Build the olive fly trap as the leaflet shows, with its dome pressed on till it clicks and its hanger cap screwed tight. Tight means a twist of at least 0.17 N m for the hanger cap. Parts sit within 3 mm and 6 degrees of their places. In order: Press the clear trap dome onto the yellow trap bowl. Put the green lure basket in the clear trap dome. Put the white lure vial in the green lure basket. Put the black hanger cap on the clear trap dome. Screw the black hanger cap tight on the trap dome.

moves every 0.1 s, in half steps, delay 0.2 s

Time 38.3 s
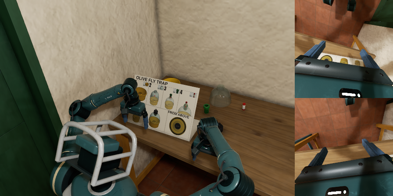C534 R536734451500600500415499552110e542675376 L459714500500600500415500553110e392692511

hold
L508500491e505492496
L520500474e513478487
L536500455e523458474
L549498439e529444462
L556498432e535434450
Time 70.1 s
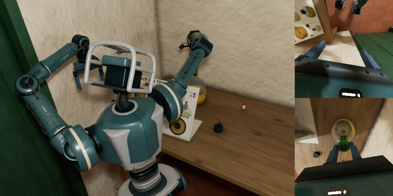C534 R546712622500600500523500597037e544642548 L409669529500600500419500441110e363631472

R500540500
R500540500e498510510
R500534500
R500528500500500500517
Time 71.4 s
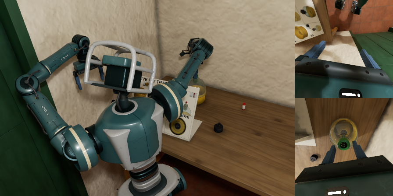C534 R547722622500600500523500597054e545646550 L409669529500600500419500441110e363631472

R591520453
R588532452
R585538451
R586542453
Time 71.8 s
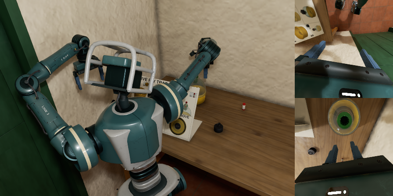C534 R563722613499600501523499597039e552645542 L409669529500600500419500441110e363631472

R586542453
R584544454
R584542454499500498500
R582542455
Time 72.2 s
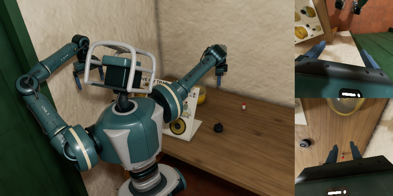C534 R581731603499600501522500597039e559649537 L409669529500600500419500441110e363631472

R582544455
R583548457
R581550456
R575552458497500499500
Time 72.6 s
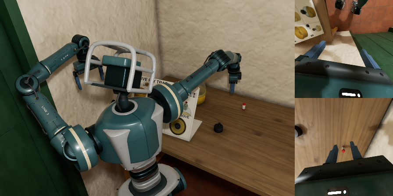C534 R599741593499600501522499597039e563655534 L409669529500600500419500441110e363631472

R560552468
R537550480
R518530491
R505510497
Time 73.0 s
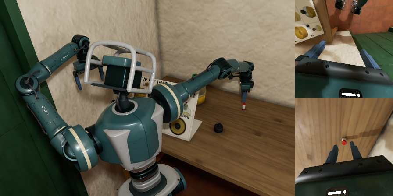C534 R613752586499600500522500598039e566666536 L409669529500600500419500441110e363631472

hold
hold
R500512500
R499524503
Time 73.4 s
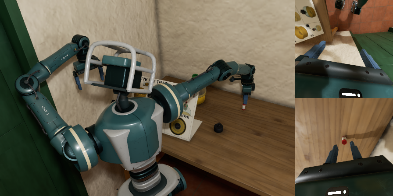C534 R615755585500600500522500597039e566670537 L409669529500600500419500441110e363631472

R497526504
R497520504
R498512501
hold
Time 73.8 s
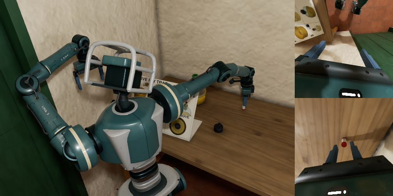C534 R614759586500600500522500597039e565672538 L409669529500600500419500441110e363631472

R500500500
R500500500500500500469
R500500500
hold
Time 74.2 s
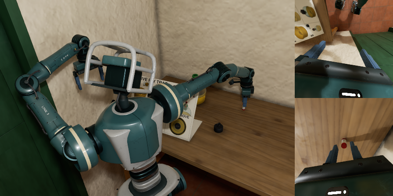C534 R614760586500600500522500597034e565673539 L409669529500600500419500441110e363631472

hold
hold
hold
hold
